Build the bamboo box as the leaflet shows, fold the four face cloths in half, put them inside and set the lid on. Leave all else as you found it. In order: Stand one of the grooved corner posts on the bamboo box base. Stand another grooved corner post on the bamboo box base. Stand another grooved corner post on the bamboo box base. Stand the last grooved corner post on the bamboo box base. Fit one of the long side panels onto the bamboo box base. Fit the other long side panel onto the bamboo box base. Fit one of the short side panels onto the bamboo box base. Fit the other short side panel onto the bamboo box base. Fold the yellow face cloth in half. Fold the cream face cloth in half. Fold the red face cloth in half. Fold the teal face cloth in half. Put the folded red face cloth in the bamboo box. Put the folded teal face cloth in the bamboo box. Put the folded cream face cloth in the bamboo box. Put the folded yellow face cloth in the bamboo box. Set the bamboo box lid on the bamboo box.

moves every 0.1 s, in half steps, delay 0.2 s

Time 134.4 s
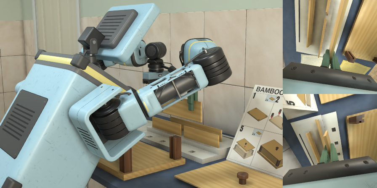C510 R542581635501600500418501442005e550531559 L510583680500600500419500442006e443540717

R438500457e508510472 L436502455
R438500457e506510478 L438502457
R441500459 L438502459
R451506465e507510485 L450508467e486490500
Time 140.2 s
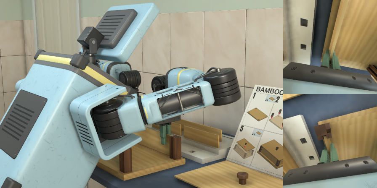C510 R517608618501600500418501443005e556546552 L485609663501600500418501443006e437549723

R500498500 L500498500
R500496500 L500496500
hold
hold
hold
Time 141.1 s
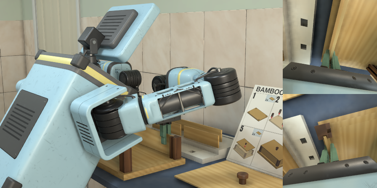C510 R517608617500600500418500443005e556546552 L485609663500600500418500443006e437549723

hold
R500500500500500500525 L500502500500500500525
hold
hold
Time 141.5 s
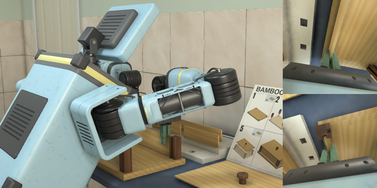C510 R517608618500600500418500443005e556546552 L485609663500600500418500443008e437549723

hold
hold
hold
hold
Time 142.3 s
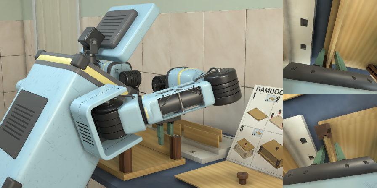C510 R517607618500600500418500443030e556546552 L485608663500600500418500443031e437549723

R510438506 L508440505
R522436514e490470496 L521436515
R543460529e494484506 L542458531
R561486545e499502516 L562486543
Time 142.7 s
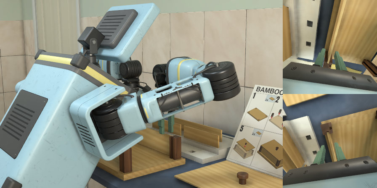C510 R519596619500600500418500443030e555541551 L487597664500600500418500443031e436543722

R572500551e501510524 L571500549
R573502550e500510526 L572502551
R571502549e500512531 L570500550
R571500549e498510534 L571500549
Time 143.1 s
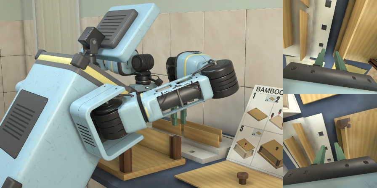C510 R532592628500600500418500443030e554540554 L500594673500600500418500443031e439543721

R568500549e495504539 L573500550
R570502550 L570502550
R570500550 L570500550
R571502549 L571502549e540504473
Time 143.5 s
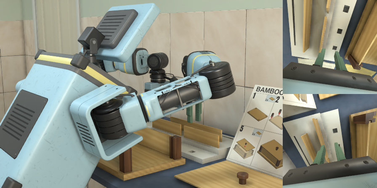C510 R547592639500600500418500443030e554542561 L516594684499600500418499443031e445545718

R568512547 L568510547
R559526541 L561524542
R539552529 L541552528
R518572513 L520574513
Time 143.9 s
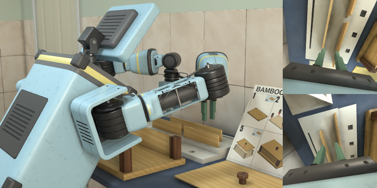C510 R563594649500600500418500443030e552545572 L530595694499600499418499443031e454546712

R505570503 L505572503
R500554500 L500556500e499522506
R498536499 L500536500e498512503
R498524499 L500522500e502508501
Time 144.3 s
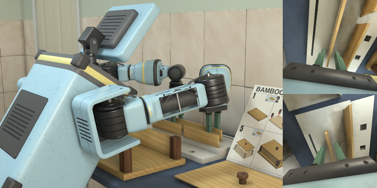C510 R567607652500600500418500443030e552552576 L534610697499600500418499443031e458554711

R500510500 L500510500
hold
hold
hold
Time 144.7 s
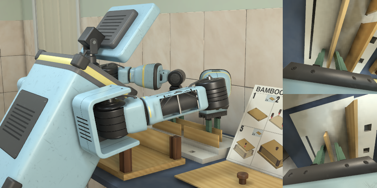C510 R566612652500600500418500443030e552555576 L534614697500600500418500443031e458556711

R500500500499500502469 L500500500500500500469
hold
hold
hold
hold
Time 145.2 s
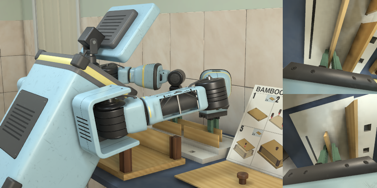C510 R566612652500600500418500443007e552555576 L534614697500600500418500443006e458556711

hold
R500500500500500500500
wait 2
R500496500 L500494500
R500488500 L500486500
R500474500 L501474498
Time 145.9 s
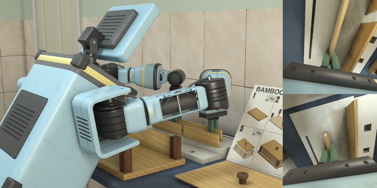C510 R566612652500600500418500443005e552555576 L534614697500600500418500443006e458556711

R500462500 L501462498
R499446502 L500446500
R497436501 L498436499
R497432498 L498432496e498464492
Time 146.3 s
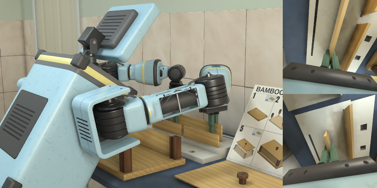C510 R567605652500600500418500442005e552553576 L534607697500600500418500442006e458554711

R493436496 L493434493e494464494
R481442486 L481440486e485468502
R467452477 L468450476e476468509
R457460471e502470466 L458460469e469476516
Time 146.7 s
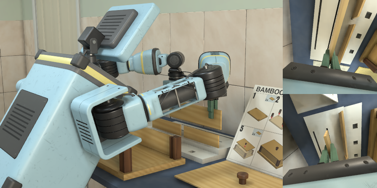C510 R565591651500600500418500442005e550546576 L533593696500600500418500442006e458547710

R452468468 L453468466e467484519
R457478471 L457478471e472486515
R467484477 L465484476
R479490485 L477488484
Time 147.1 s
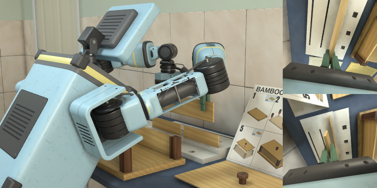C510 R556583645501600500418501442005e551540569 L524584690500600500418500442006e452541713

R487494490 L487492490
R493498496
hold
L500500500
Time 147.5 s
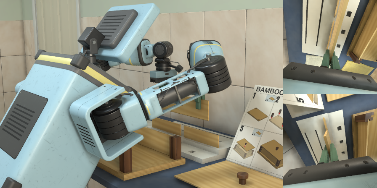C510 R551580641500600500418500442005e551538566 L519582687500600500418500442006e448540714

hold
B499500500
B491501500
R500500500 B476502500
B461504500
B451505500
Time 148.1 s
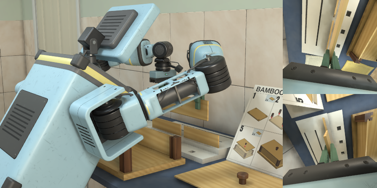C510 R551581641500600500418500442005e550538565 L519583686499600500418499442006e447540714

B447505499
B451504499
B460503500
B475502500
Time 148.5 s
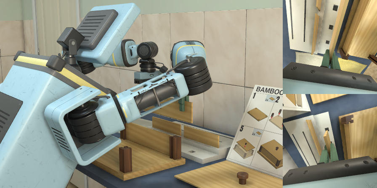C510 R533580631500600500418500442005e533538555 L501582676500600500418500442006e430540704

B491501500
hold
hold
hold
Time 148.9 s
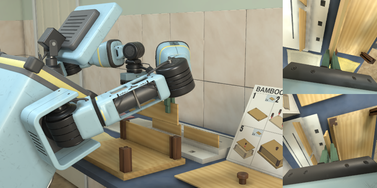C510 R522580624501600500418501442005e522538549 L490582670500600500418500442006e419540698

hold
hold
hold
R500500500500500500500 L500500500500500500500
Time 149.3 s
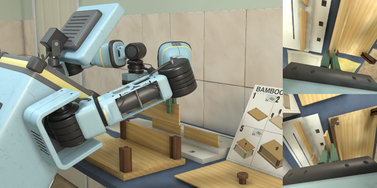C510 R523580625500600500418500442005e523538549 L491582670500600500418500442006e420540698

R493500496 L493500496
R487500490 L487498490
R478500482 L478498482
R467500473 L467500473
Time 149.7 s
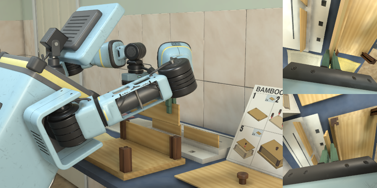C510 R522581625500600500418500442005e523538549 L490582670500600500418500442006e420540698

R452498463 L452500463
R443498455 L442498457e471490513
R440498453 L440498453e472488511
R439500450 L439500450e476490509
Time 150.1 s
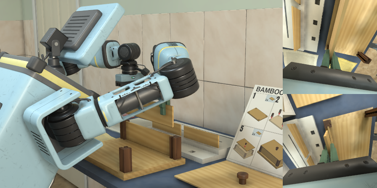C510 R515581619500600500418500442005e524538543 L483582664500600500419500442006e416539701

R438500452 L438500452e480490506
R438500452 L438500452e480490506
R438498452 L438500452e485488502
R441500451 L439500450e488488500
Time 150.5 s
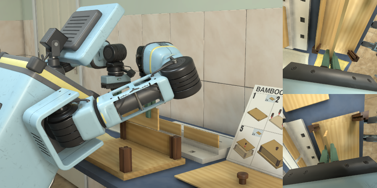C510 R502581609500600500418501442005e524536536 L470582654500600500419500442006e410537702

R440500453 L440500453e489486498
R438500452 L440500453e493486496
R438498452 L440500453e495482492
R441500454e501502494 L441502454
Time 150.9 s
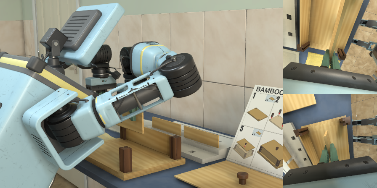C510 R488581598500600500418500442005e523534530 L456582643500600500419500442006e407534703

R456510465e506514501 L454512464e509502496
R472522478 L470522477e521522501
R486522489 L487524490e518522502
R495516497 L497518498
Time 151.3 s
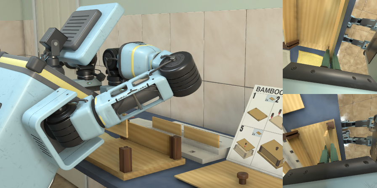C510 R476582589501600500418501442005e523533528 L444583634501600500419500442006e407531702

R500508500
L500502500502500501500
R500500500 L500500500
hold
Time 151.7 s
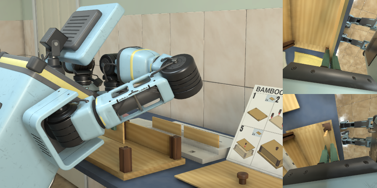C510 R474586587500600500418500442005e524535529 L442587632500600499418500442006e409535702

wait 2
R500500500 L500502500
R500502500 L500504500
R498504499 L500506500
R498506499 L500508500
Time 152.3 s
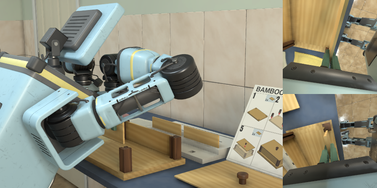C510 R474586587500600500418500442005e524535529 L442587632500600499418500442006e409535702

R498508499 L500510500
R500510500 L499510502
R500508500 L499510502502500501500
R500506500 L500508500
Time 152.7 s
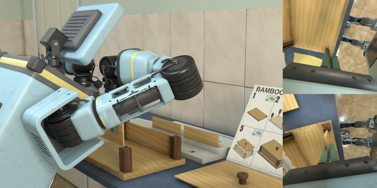C510 R474588587500600500418500443005e524535529 L442589632500600499418500442006e409536703

R500506500 L500506500
L500504500
R500502500
L500502500
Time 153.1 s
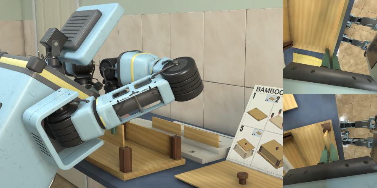C510 R474589587500600500418500443005e524536529 L442590632500600499418500442006e410537703

hold
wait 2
R500502500 L500502500
R500506500 L500508500
R500514500 L500514500
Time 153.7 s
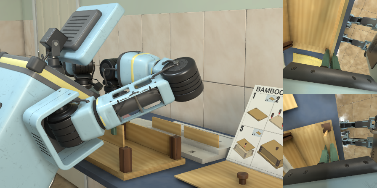C510 R474589587500600500418500442005e525537529 L443590632500600499418500442006e410537703

R499520502 L499520502
R500528500 L500530500
R498534499 L500536500502500501500
R498536499 L500538500
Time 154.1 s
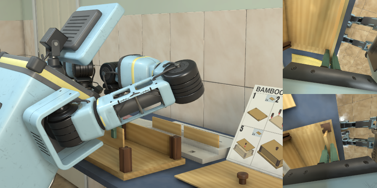C510 R474593587500600500418500443005e525538530 L442594632500600499418500442006e410538703

R500536500e504512505 L500538500
R500538500 L499538502
R500536500 L499536502
R500530500 L500530500
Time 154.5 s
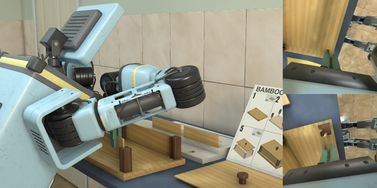C510 R474601587500600500418500443005e526542531 L442603632500600499418500442006e412543704

R500522500 L500524500
R498516499 L500516500
R500508500 L499510502e503500499
R500504500 Le501494498
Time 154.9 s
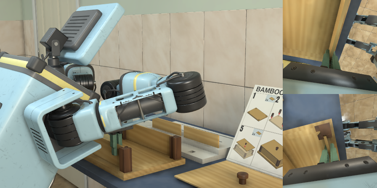C510 R474608587500600500418500443005e528546532 L442609632500600499418500442006e414547704

R500504500500500500500
hold
hold
R500504500500500500525 L502504501502500501525
hold
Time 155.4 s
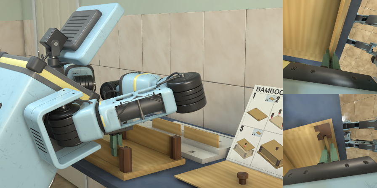C510 R474608587500600500418500443005e528546532 L442609632500600500418500443006e414547704

L500504500
hold
hold
hold
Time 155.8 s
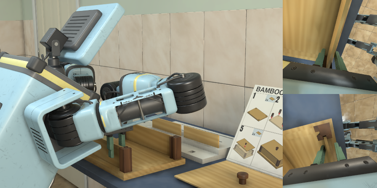C510 R474609587500600500418500443030e528547533 L443610632500600500418500443031e414547704

hold
hold
hold
R500492500 L500492500
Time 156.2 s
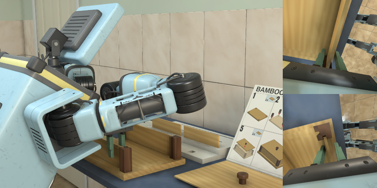C510 R474609587500600500418500443030e528547533 L442610632500600500418500443031e414547704

R500482500 L500482500
R500466500 L500466500
R502450501 L502450501
R509436508e490464486 L509436508
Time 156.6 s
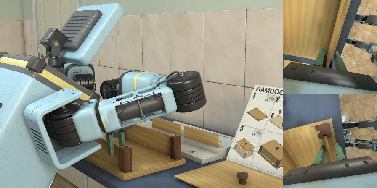C510 R474606587500600500418500443030e527546532 L442607632500600500418500443031e414546704

R520434517e487464490 L522434518
R541456537 L542458535
R561486554 L560486551
R568502561 L570500562e491516511
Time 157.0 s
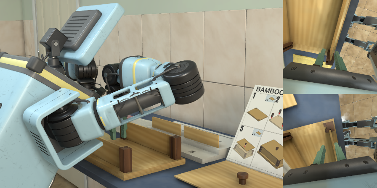C510 R477592590500600500418500443030e525539530 L446594635500600500418500443031e411540704

R570502562 L571500563e495514508
R568500561 L569500559e501514506
R568500561 L570500558e509514501
R568502561 L569502559500500500500e514512497
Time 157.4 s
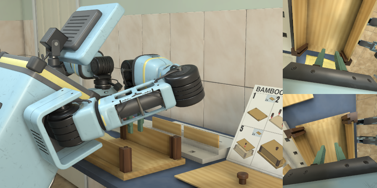C510 R492592603500600500418500443030e526542534 L461593648499600500418499442031e409543706

R568502561 L569500559e514510497
R568500561 L571498560e522506490
R568502561 L571500560501500498500e523504489
R568502561 L569502559
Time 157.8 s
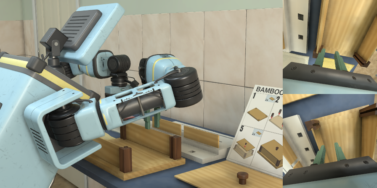C510 R507592617500600500418500443030e526544541 L476593662499600500418499442031e412546705

R567500563 L570500558
R567500563 L572500559
R568502561 L571500560
R568500561 L569500559e543502468
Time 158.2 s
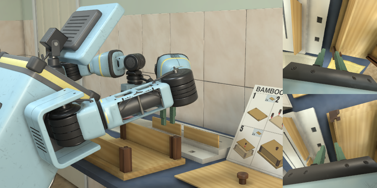C510 R522592630500600500418500443030e524546552 L491593675499600499418499442031e418547702

R566502560 L570500558e549498460
R558510555 L563508551
R550520548 L554520543
R543532541 L546534536
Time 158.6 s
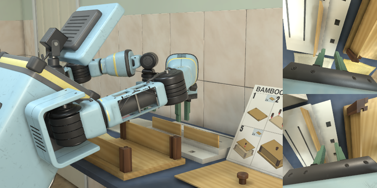C510 R537592643500600500418500443030e519548567 L506594688499600499418498442031e429548694

R537554532500500500500 L537556528
R527568524 L526570519
R515566514 L513566510501500498500
R504550505 L503550502
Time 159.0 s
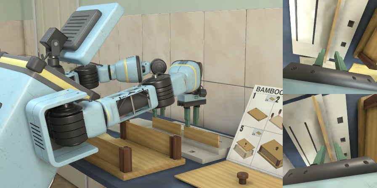C510 R546602650499600500418499443030e510554582 L514604695498600499418498442031e438554686

R500534500 L500534500
R500520500 L501520498
hold
hold
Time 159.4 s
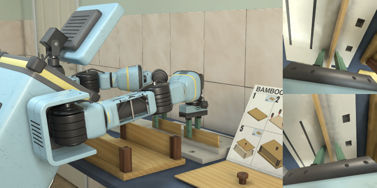C510 R547611651500600500418500443030e509560585 L515614696499600500418499442031e439560686

hold
hold
R499500502500500500491 L500500500500500500491
hold
hold
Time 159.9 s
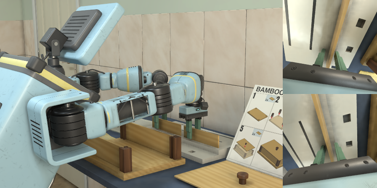C510 R547612652500600500418500443030e509561585 L516614695499600500418499442030e439561686

L498500499
R501500498500500500492 L498500499500500500492
L500500500
R500500500
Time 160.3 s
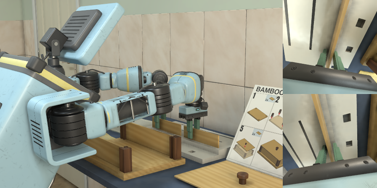C510 R547612652500600500418500443015e508561585 L515614695499600500418499442015e439561687

hold
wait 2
R500500500500500500486 L500500500500500500486
hold
hold
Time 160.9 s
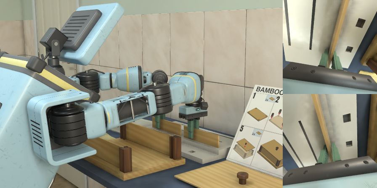C510 R547612652500600500418500443013e509561585 L515614695499600500418499442014e439561687

hold
hold
hold
hold
